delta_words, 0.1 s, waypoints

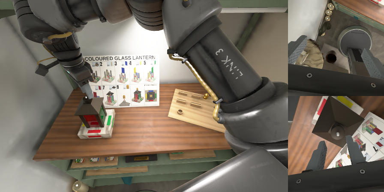R -226 308 343, 1 100 2, -73 -1 68, 40. L -343 133 49, -12 98 12, 97 9 24, 110. Base. Head -21 44. Camera 540, 0 69 72, 100 0 0

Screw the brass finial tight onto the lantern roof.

R right 9 up 1 away 2 tipnear 1 L right 0 tipleft 1 B500500500 E501500
